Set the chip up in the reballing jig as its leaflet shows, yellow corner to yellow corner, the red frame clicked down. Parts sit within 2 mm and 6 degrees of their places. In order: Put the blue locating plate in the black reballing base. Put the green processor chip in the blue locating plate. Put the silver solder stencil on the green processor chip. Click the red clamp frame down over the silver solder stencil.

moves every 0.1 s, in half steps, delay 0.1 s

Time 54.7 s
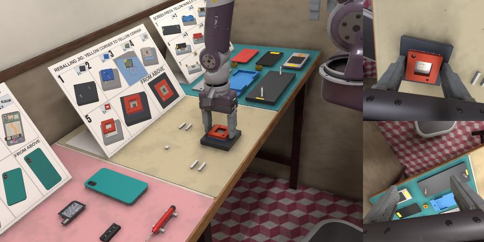C530 R604576524501600499426500433094e644475489 L513634460500600500416500554066e530511449

L502486500
L502468499500500502506
L507442496
L514422491500500500519
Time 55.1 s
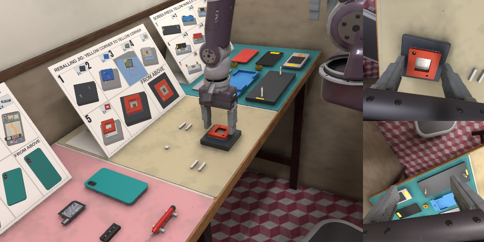C530 R604576524501600499426500433094e644475489 L513630460499600500416500554072e532508448

L528406484
L541398477500500498507
L545408474
L543422473
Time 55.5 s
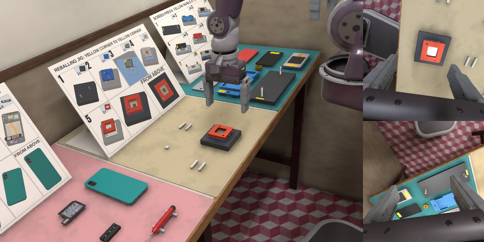C530 R604576524501600499426500433094e644475489 L519609456499600501416499554094e544492441

L534446479
L522468487
L510486494
L502496499498500500500
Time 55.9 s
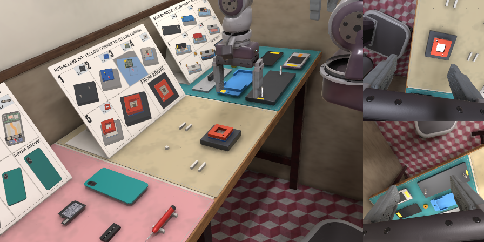C530 R605576524501600499426500433094e644475489 L526599452499600501416499554094e556483434

hold
L502498500
hold
hold
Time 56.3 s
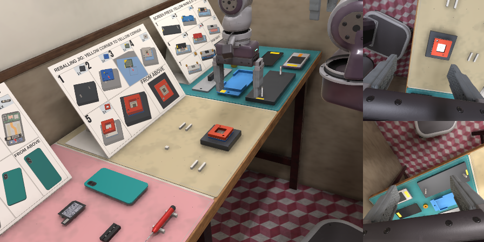C530 R604576524501600499426500433094e644475489 L526599452500600500416500554094e556482434

hold
hold
hold
hold
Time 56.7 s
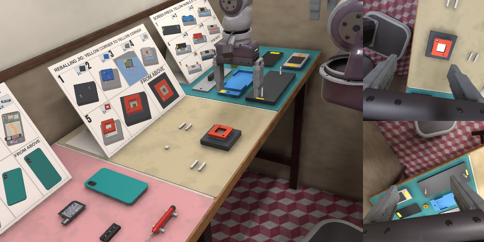C530 R604576524501600499426500433094e644475489 L526599452500600500416500554094e557482434

hold
hold
hold
